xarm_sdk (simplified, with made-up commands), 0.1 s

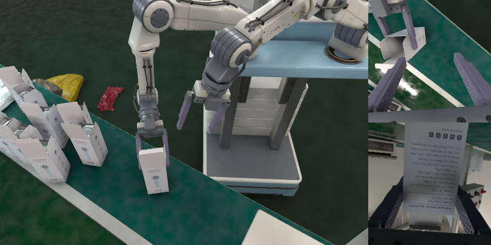R 690 -450 135, 96 19 -22, -20 98 0, 67. L 651 -329 269, 5 -27 -96, -18 94 -28, 80. Camera 1132 -330 819, -67 -4 -74, -5 100 -1
right.set_servo_cartesian([690.1, -450.1, 134.9, 179.4, 77.1, -169.3])
right.set_gripper_position(711)
left.set_servo_cartesian([650.9, -328.6, 268.7, -164.0, 0.1, -169.0])
left.set_gripper_position(850)

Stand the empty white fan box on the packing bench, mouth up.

right.set_servo_cartesian([692.5, -459.1, 124.1, 179.5, 77.0, -169.3])
right.set_gripper_position(692)
left.set_servo_cartesian([648.8, -319.9, 282.4, -164.2, 0.0, -169.0])
